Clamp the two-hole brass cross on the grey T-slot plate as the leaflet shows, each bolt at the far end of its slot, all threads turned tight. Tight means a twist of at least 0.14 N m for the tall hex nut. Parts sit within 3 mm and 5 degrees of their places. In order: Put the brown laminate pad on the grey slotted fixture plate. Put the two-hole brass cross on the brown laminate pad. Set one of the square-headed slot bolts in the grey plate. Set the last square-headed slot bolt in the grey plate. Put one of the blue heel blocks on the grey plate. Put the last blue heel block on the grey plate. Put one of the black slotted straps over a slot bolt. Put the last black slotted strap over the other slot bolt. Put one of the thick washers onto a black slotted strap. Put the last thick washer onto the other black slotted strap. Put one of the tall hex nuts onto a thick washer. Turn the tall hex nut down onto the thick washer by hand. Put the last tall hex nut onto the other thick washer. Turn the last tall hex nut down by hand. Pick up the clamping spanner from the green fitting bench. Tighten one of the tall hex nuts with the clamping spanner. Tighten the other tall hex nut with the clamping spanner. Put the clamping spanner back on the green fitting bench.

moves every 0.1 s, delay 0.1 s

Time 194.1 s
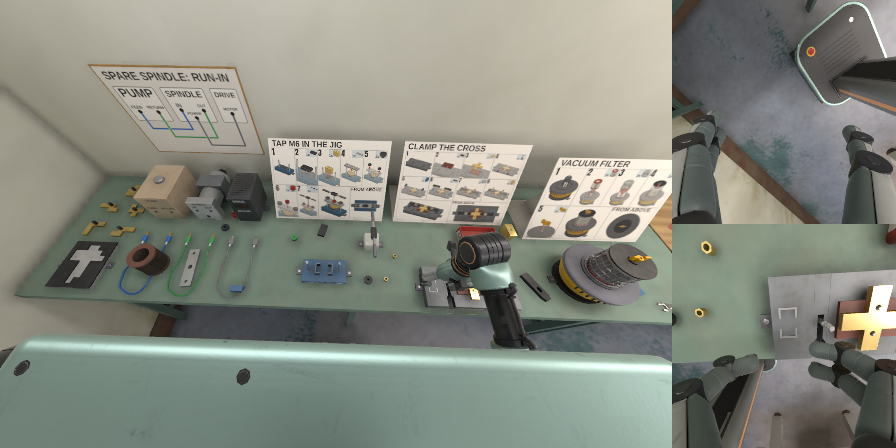C557 R576663302500600500600500495048t500467630i512532631m488532631e586624225 L418694251500600500574500433126t500575645i512426647m488426647e396592189

hold
B500504500
B500511500
B500519500
B500527500
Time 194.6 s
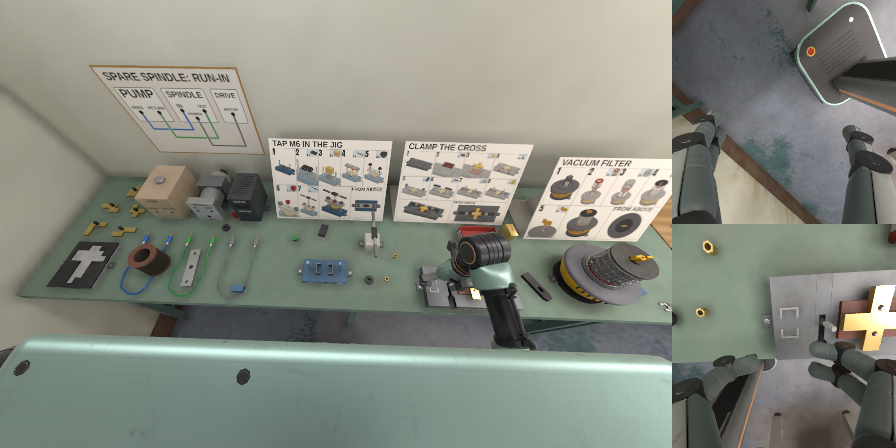C557 R576664302500600500600500495048t500467630i512532631m488532631e585624225 L417694251500600500574500433126t500575645i512426647m488426647e395592189

B500534500
B500539500
B499544499
B499550499
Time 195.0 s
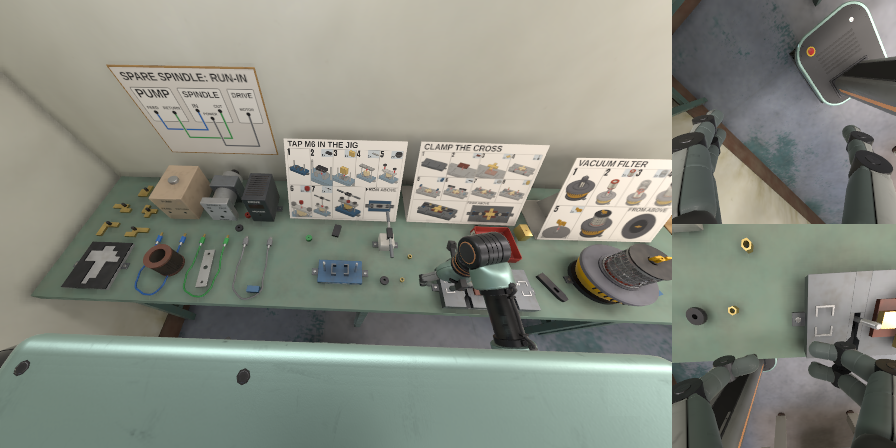C557 R576663302500600500600500495048t500467630i512532631m488532631e586624225 L417694251500600500574500433126t500575645i512426647m488426647e396592189

B500556500
B500561500
B500564500
B500567500
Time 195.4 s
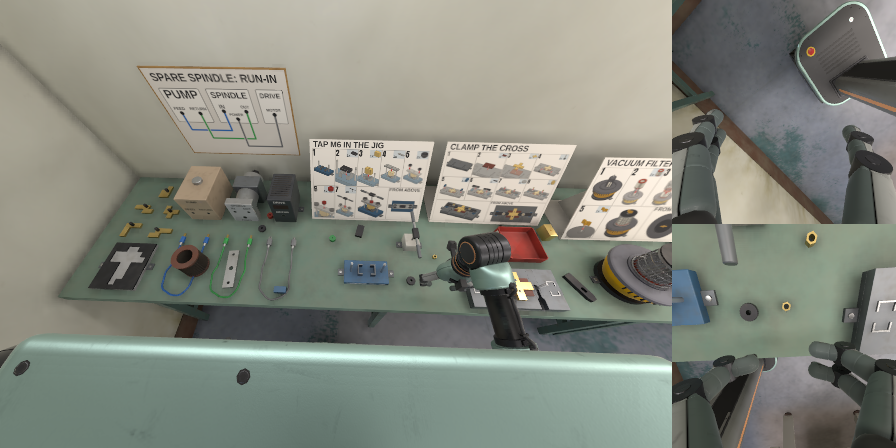C557 R576664302500600500600500495048t500467630i512532631m488532631e586624226 L417694251500600500574500433126t500575645i512426647m488426647e395592189

R499499500 B500570499
B499570499
B499569500
B500571500
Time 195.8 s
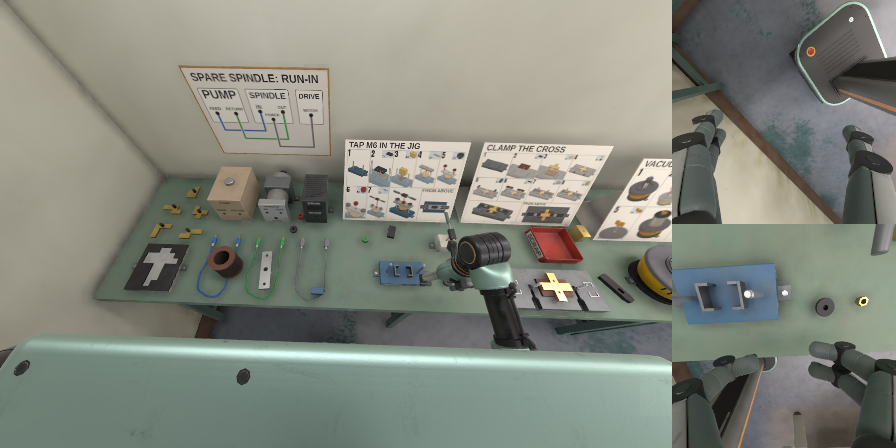C557 R576663302500600500600500495048t500467630i512532631m488532631e587624225 L418694251500600500574500433126t500575645i512426647m488426647e397592188

B500570500
B500567500
B500565499
B500563499
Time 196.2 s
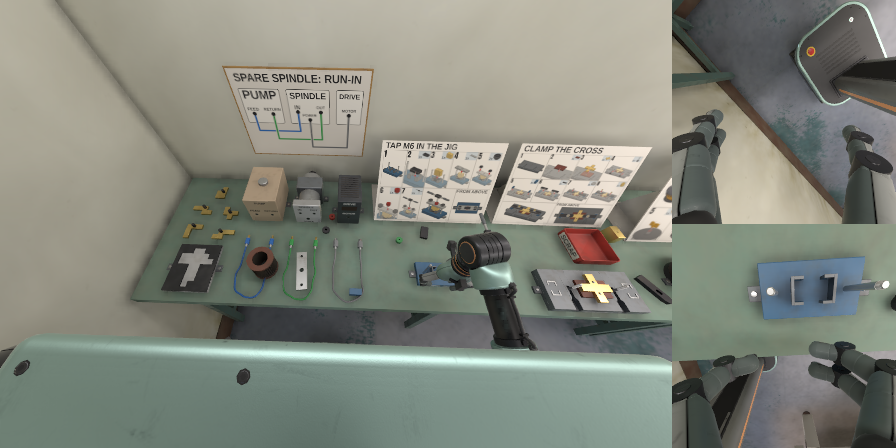C557 R577663302500600500600500495048t500467630i512532631m488532631e587624225 L418694251500600500574500433126t500575645i512426647m488426647e397592189

B499558500
B499553500
B500549500
B500543500
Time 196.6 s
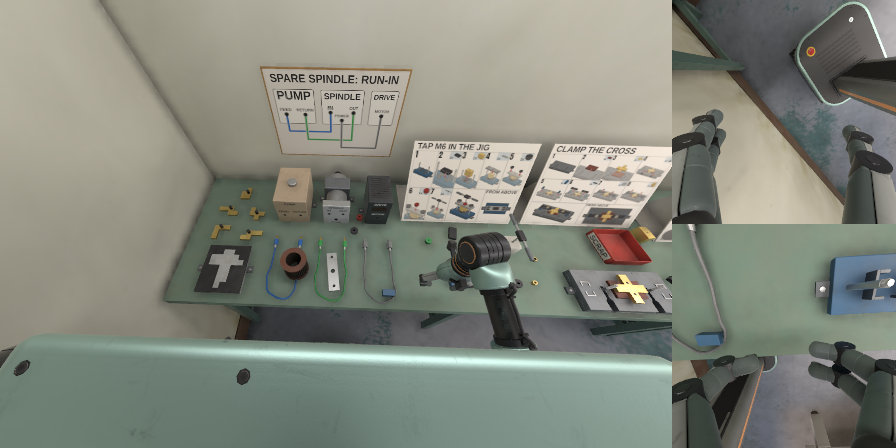C557 R576663302500600500600500495048t500467630i512532631m488532631e587624225 L418694251500600500574500433126t500575645i512426647m488426647e397592189

B500537499
B500530499
B500523500
B500517500
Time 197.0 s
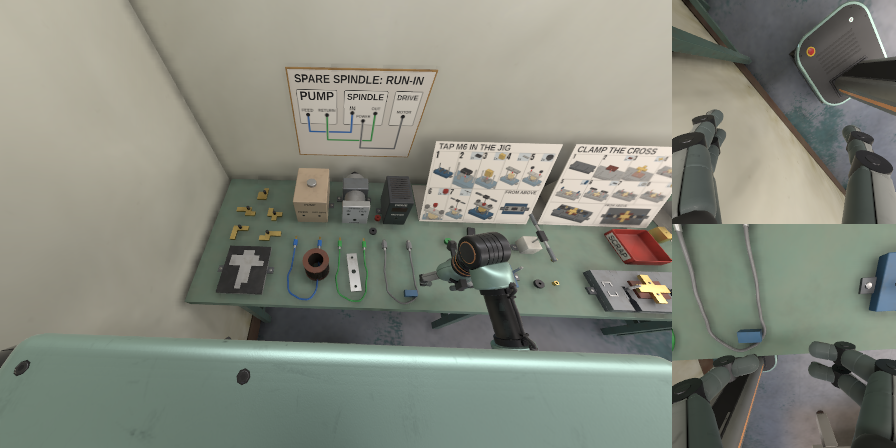C557 R577663302500600500600500495048t500467630i512532631m488532631e588624225 L418694251500600500574500433126t500575645i512426647m488426647e397592188

B500509500
hold
hold
hold
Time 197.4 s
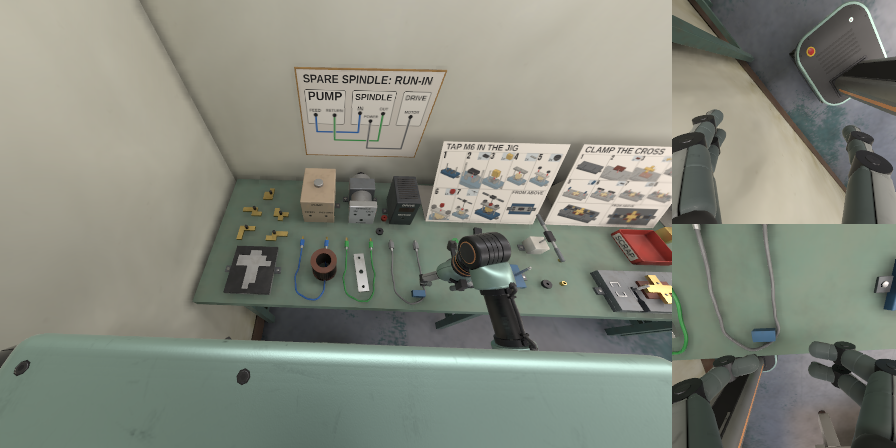C557 R577663302500600500600500495048t500467630i512532631m488532631e588624225 L418694251500600500574500433126t500575645i512426647m488426647e397592189

hold
hold
hold
R495506499
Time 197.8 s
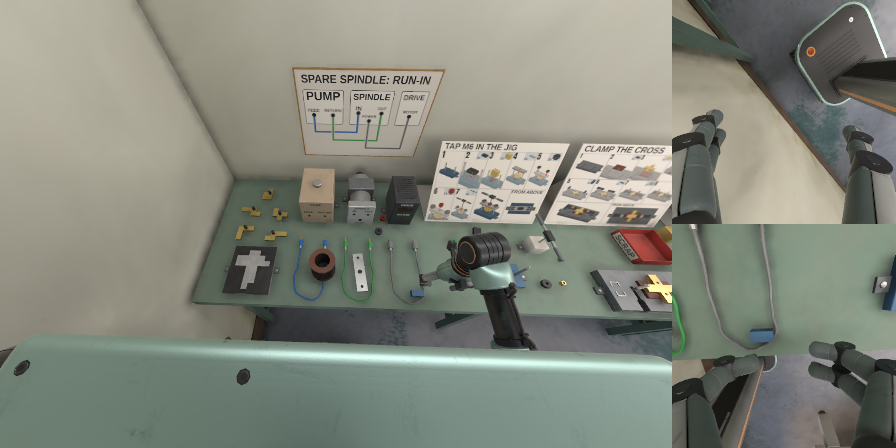C557 R576663302500600500600500495048t500467630i512532631m488532631e586624225 L418694251500600500574500433126t500575645i512426647m488426647e396592189

R490515499
R485523499500501500500
R482527499
R484523499
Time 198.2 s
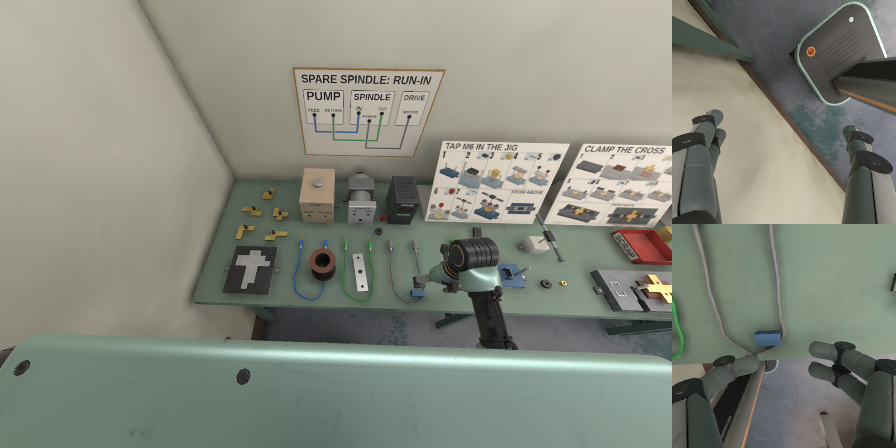C557 R572669302500600500600500495048t500467630i512532631m488532631e577627224 L418694251500600500574500433126t500575645i512426647m488426647e396592189

R489517499
R495513500
R499511500
R501505499
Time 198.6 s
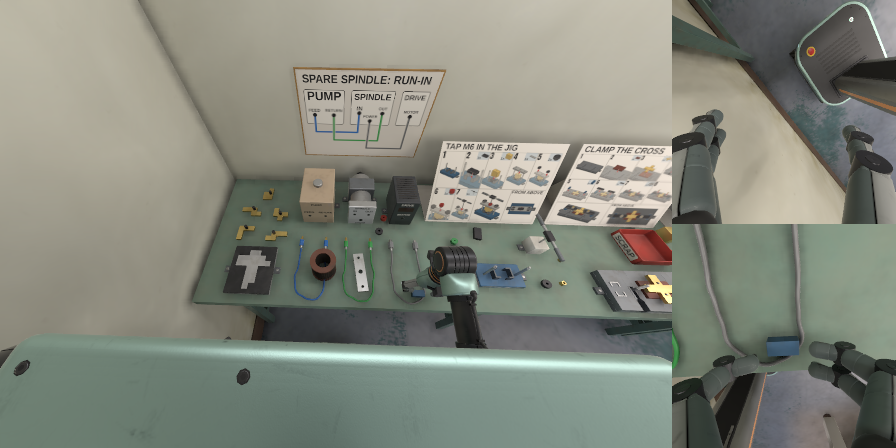C557 R567678301500600500600500494048t500467630i512532631m488532631e567628223 L418694251500600500574500433126t500575645i512426647m488426647e397592189

hold
R500499500
hold
hold
hold
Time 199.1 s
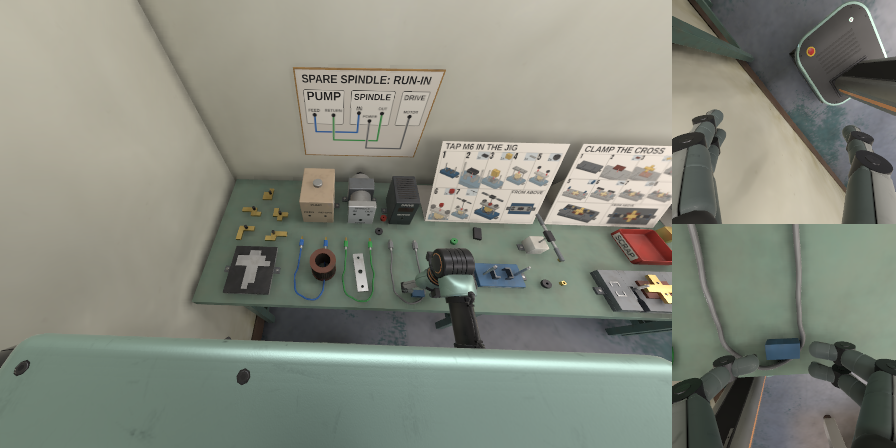C557 R567679301500600500600500494048t500467630i512532631m488532631e567628222 L418694251500600500574500433126t500575645i512426647m488426647e396592189

R500500500
R500501500
R500503500
R500504500
R500504500
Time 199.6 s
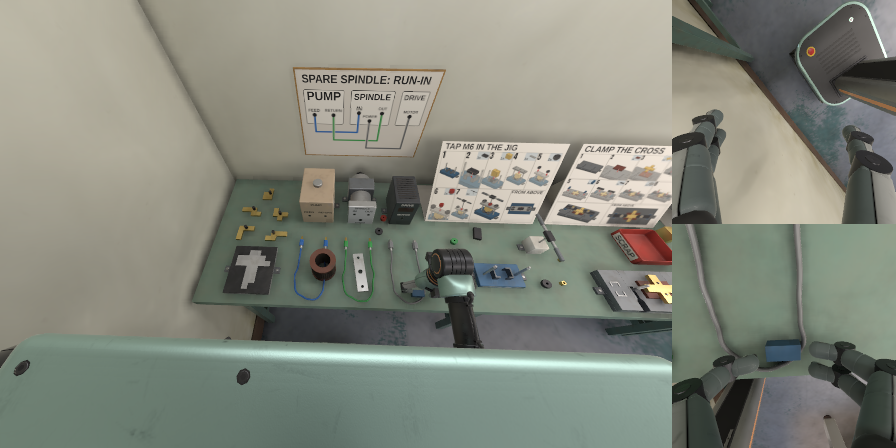C557 R567680301500600500600500494048t500467630i512532631m488532631e567628222 L418694251500600500574500433126t500575645i512426647m488426647e396592189

R500504499
R500504499
R500504500
R501504500
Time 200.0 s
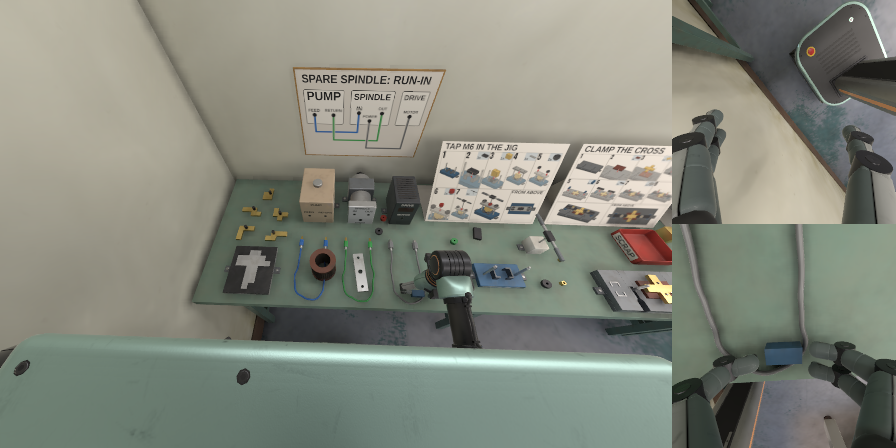C557 R567682301500600500600500494048t500467630i512532631m488532631e566628222 L418694251500600500574500433126t500575645i512426647m488426647e396592189

R501504500
R500504500
R500504500
R501504500
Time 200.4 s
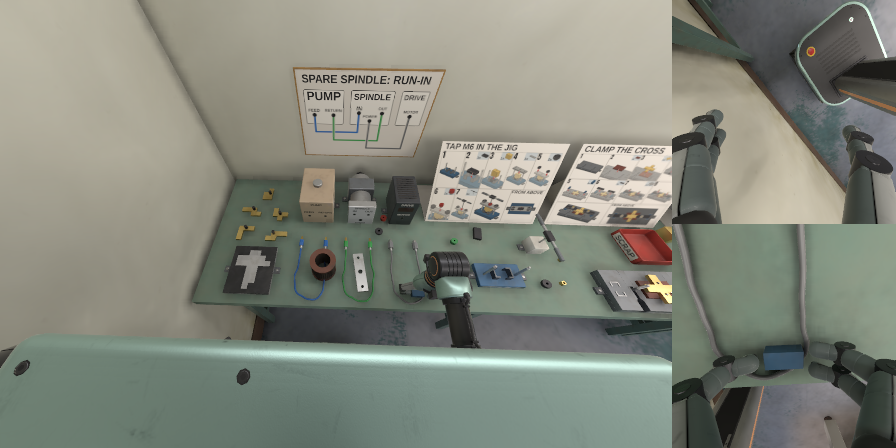C557 R567684301500600500600500494048t500467630i512532631m488532631e566628222 L418694251500600500574500433126t500575645i512426647m488426647e396592189

hold
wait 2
R500500499t500505500i500495500m500495500
hold
Ri500495500m500495500
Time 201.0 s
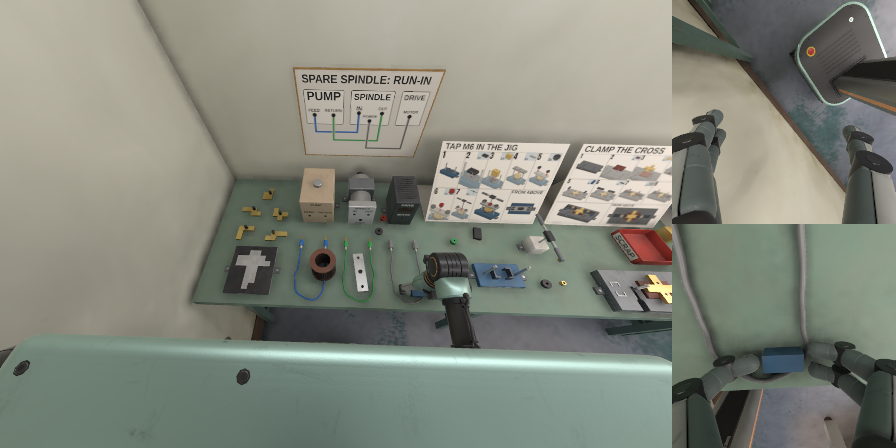C557 R567685301500600500600500494046t500468630i512531631m488531631e566628222 L418694251500600500574500433126t500575645i512426647m488426647e396592189

Rt500506500i500495500m500495500
Ri500495500m500495500
Rt500499500i500499500m500499500
Rt500502498i500497499m500498499
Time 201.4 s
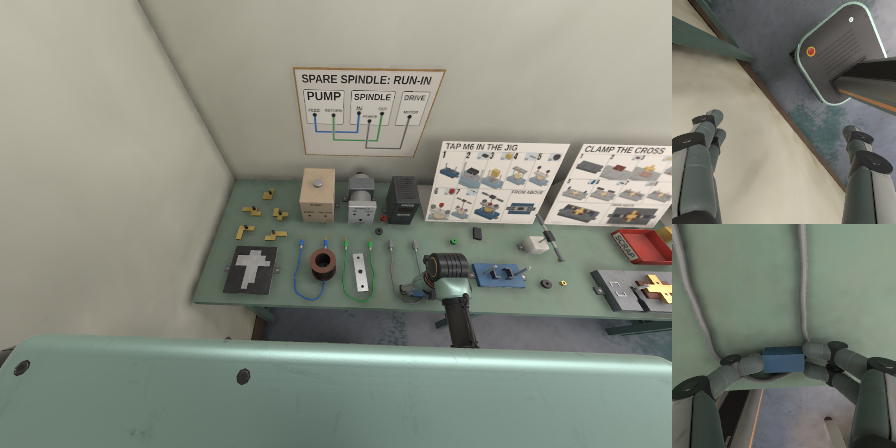C557 R567685301500600500600500494037t500472631i512526631m488526631e566628222 L418694251500600500574500433126t500575645i512426647m488426647e396592189

Rt500505497i500495498m500495498
Rt500508496i500494497m500494497
hold
Rt500508497i500493497m500493498
Ri500493498
hold
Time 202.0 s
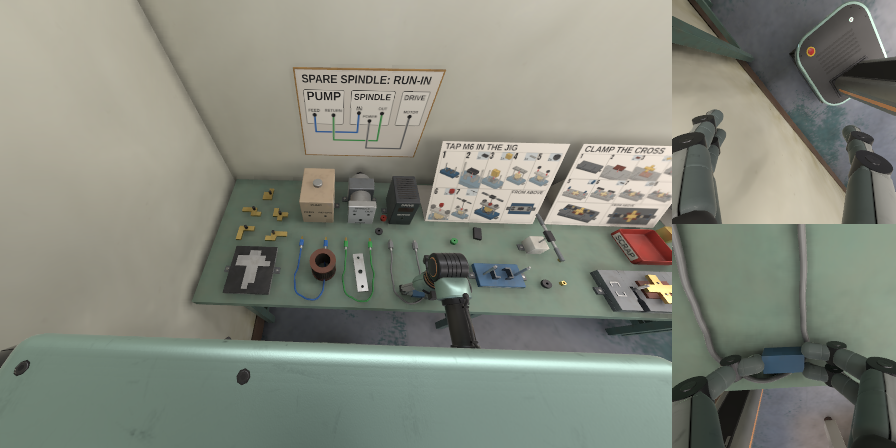C557 R567685301500600500600500494035t500473629i512525630m488525630e566628222 L418694251500600500574500433126t500575645i512426647m488426647e396592189

Rt500506499i500495499m500496499
hold
R500496500t500506498
R500491500
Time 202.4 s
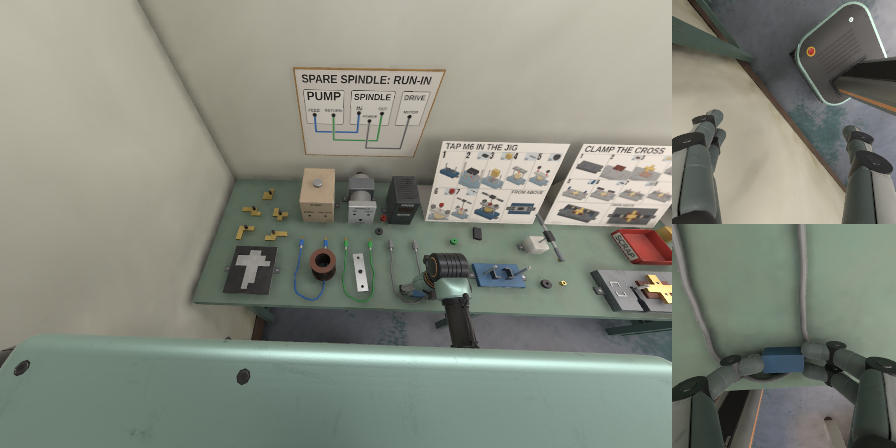C557 R567685301500600500600500494035t500473630i512525631m488525631e566628222 L418694251500600500574500433126t500575645i512426647m488426647e396592189

R502485500500499500500
R505482499500498500500
R509481498500492500500i500494498m500494498
R515482497499483500500t500507497
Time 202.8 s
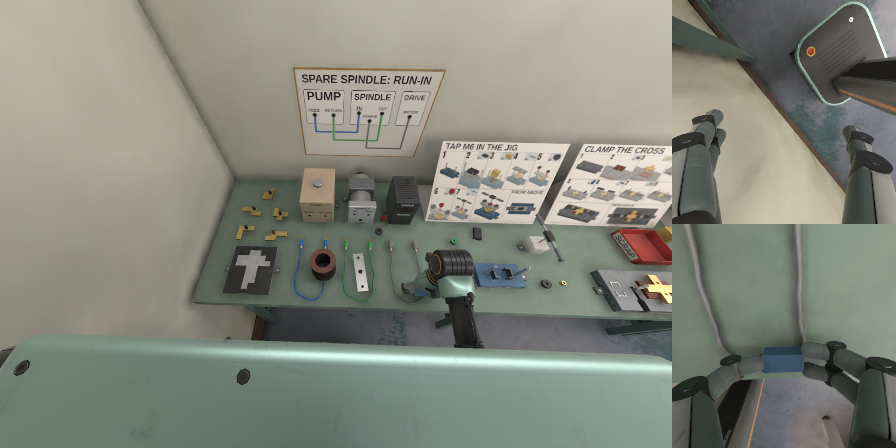C557 R568680301500600500600500496035t500473630i512525631m488525631e568628222 L418694251500600500574500433126t500575645i512426647m488426647e396592189

R521481495499476501500t500508496i500493497m500493497
R527479494500472501500
R528483494500470500500t500508497
R528490494500470500500
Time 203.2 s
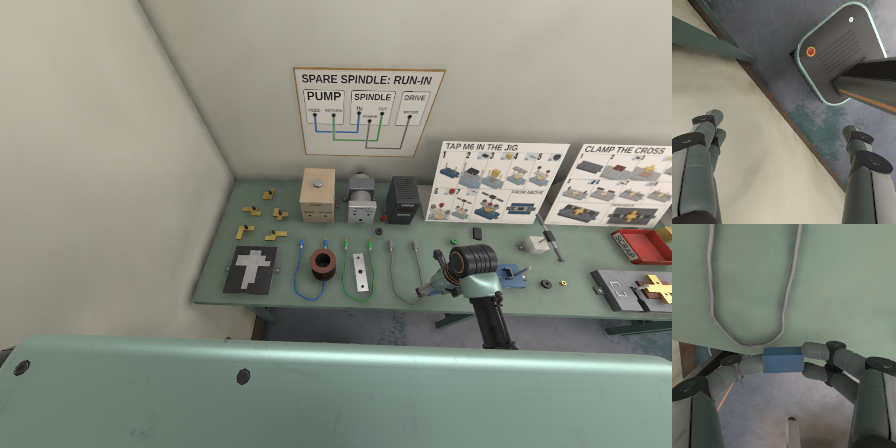C557 R576671299500600500596500529035t500473629i512524631m488525630e585624221 L418694251500600500574500433126t500575645i512426647m488426647e396592189

R526495495500470500500
R526497494500469500500
R526498494500469500500
R527498494500470500500
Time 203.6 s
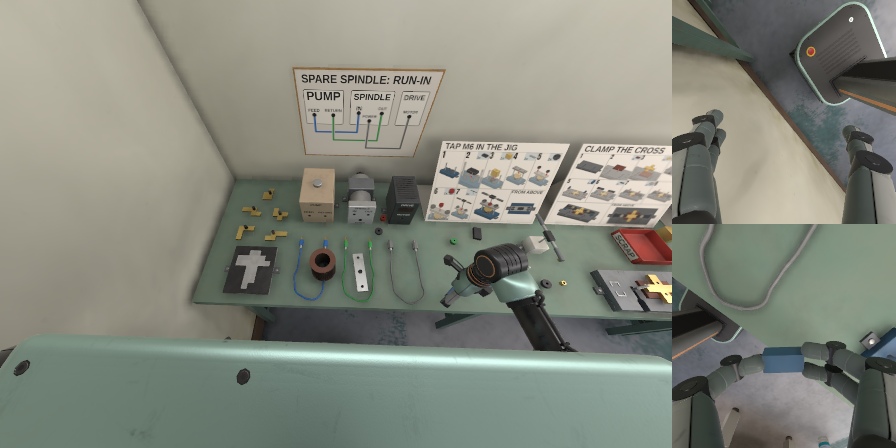C557 R588669297500600500572500569035t500473629i512524631m488525630e606613219 L418694251500600500574500433126t500575645i512426647m488426647e396592189

R528498494500470500500
R527498495500470501500
R523498495500473501500
R520498495500477500500
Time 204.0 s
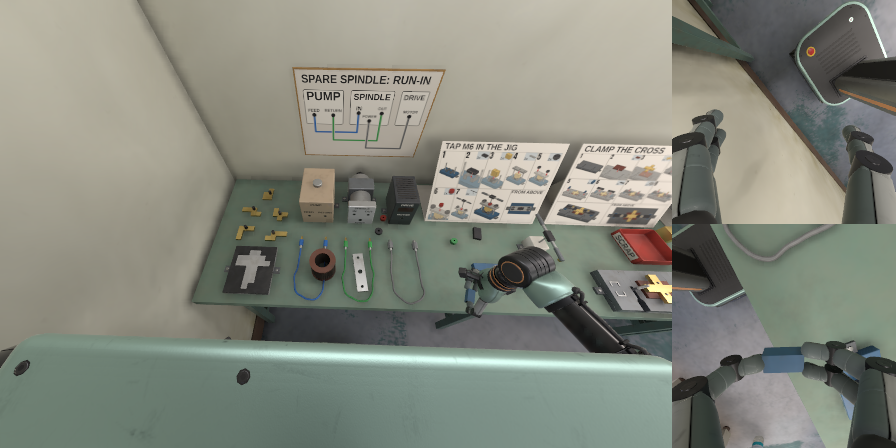C557 R600668294500600500534500594035t500473629i512524631m488525630e623595220 L417694251500600500574500433126t500575645i512426647m488426647e396592189

R515498497500483500500
R510498498500489500500
R505499499500494500500
hold
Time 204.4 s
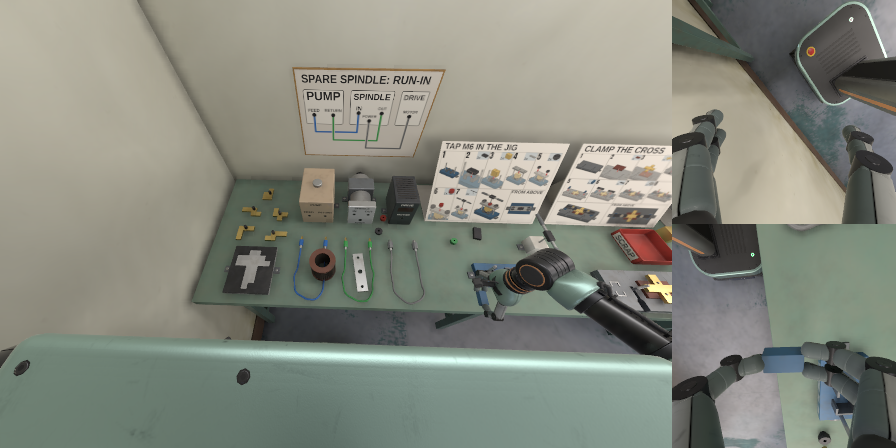C557 R607668293500600500507500600035t500473629i512524631m488525630e631581222 L417694251500600500574500433126t500575645i512426647m488426647e396592189

hold
hold
B500498500
B500492500
B500483500
